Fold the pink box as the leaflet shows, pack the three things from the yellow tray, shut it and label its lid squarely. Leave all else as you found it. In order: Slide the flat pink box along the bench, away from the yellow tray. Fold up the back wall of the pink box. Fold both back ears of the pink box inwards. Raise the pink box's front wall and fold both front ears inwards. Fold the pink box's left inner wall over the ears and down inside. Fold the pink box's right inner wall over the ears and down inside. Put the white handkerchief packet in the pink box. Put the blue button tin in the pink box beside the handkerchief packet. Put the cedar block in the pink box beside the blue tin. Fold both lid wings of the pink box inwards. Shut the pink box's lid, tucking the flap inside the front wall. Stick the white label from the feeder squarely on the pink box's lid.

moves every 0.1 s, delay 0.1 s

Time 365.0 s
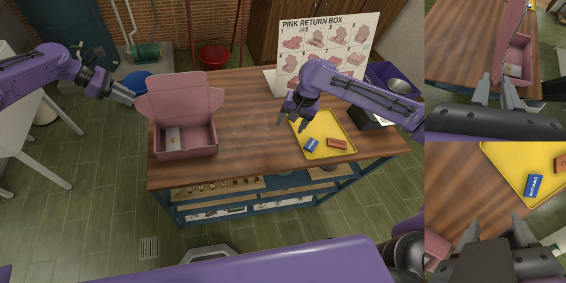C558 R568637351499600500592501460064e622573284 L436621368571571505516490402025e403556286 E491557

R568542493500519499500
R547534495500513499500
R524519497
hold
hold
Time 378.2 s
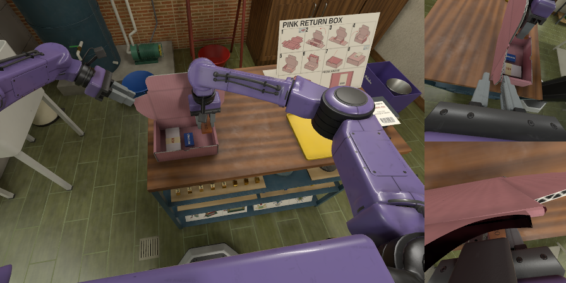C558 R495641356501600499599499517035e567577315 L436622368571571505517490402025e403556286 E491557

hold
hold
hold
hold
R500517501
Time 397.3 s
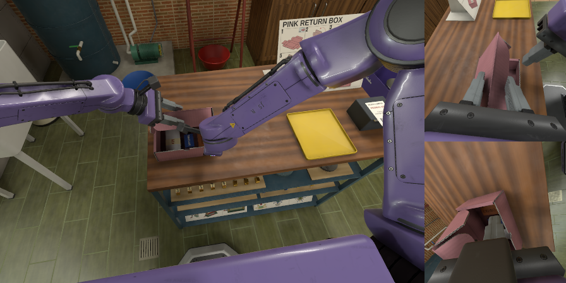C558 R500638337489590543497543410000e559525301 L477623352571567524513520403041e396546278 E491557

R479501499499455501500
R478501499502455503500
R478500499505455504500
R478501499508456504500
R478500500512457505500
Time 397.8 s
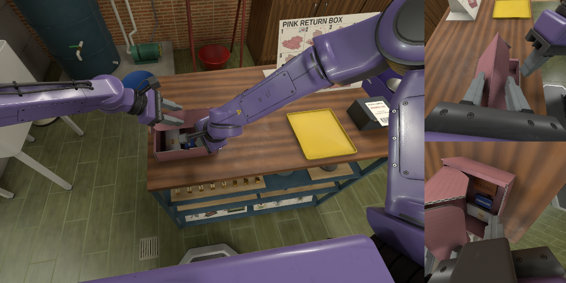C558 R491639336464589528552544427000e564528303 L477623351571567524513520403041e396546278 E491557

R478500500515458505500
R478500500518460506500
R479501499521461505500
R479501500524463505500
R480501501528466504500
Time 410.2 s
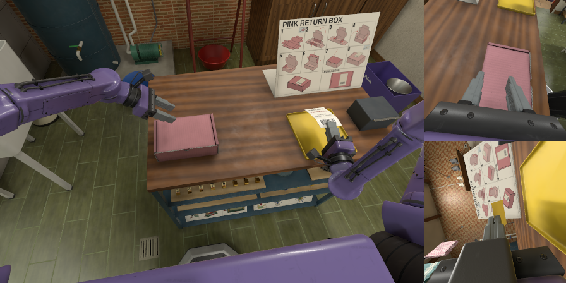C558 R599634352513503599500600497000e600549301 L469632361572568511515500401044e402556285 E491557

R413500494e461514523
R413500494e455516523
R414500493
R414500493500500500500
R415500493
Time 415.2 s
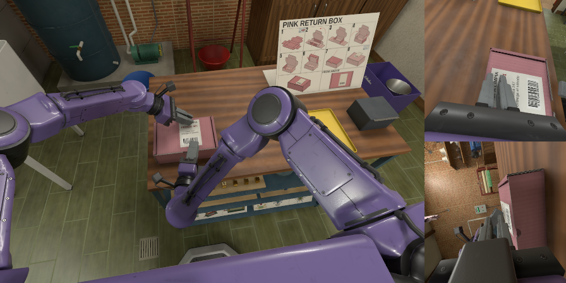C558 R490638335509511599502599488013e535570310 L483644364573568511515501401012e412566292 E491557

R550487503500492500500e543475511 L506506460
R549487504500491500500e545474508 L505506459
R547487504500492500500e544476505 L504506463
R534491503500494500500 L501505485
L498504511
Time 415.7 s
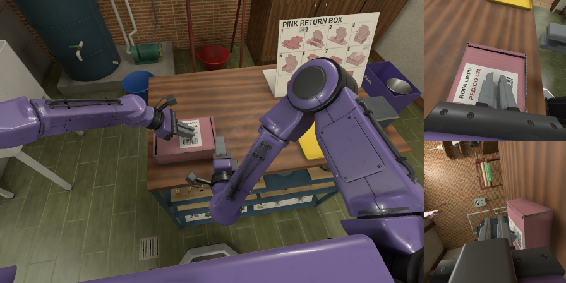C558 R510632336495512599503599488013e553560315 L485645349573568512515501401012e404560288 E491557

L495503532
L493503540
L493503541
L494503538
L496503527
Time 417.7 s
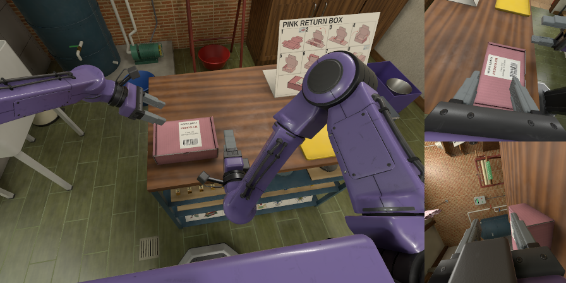C558 R515631336493512599504599489060e557558314 L460624355572568512516500401060e394550277 E491557

L466482483
L481491491
hold
hold
hold
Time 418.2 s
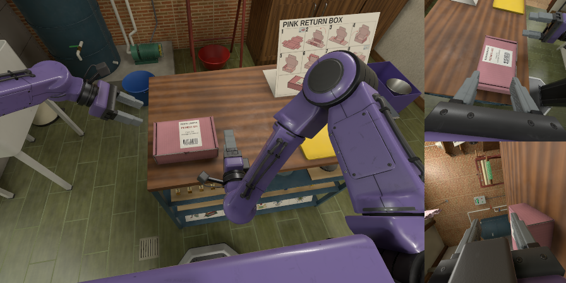C558 R515631336493511599504599489060e557557314 L448617349572568511515500401060e386548268 E491557

hold
hold
hold
R500500500
hold
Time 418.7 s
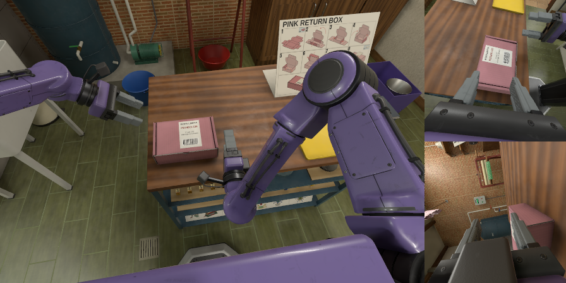C558 R515631336493512599504599489060e557557314 L447617349572568511515500401060e386548268 E491557

hold
hold
hold
hold
hold
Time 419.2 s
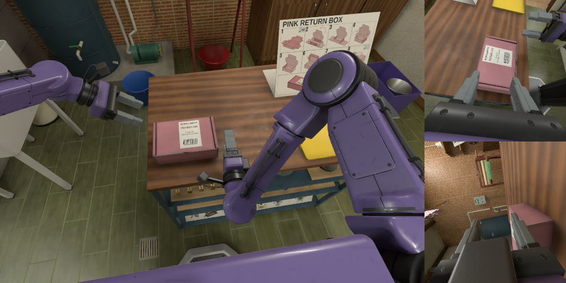C558 R515631336493512599504599489060e557557314 L447617349572568511515500401060e386548268 E491557

hold
hold
hold
hold
hold
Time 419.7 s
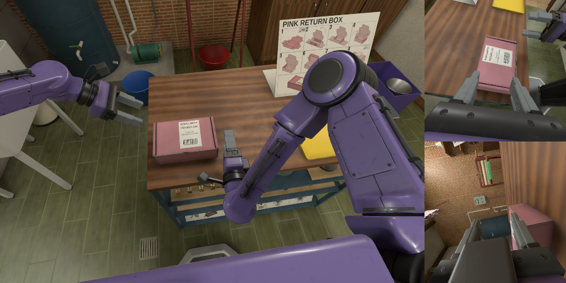C558 R515631336493512599504599489060e557557314 L447617349572568511515500401060e386548268 E491557

done
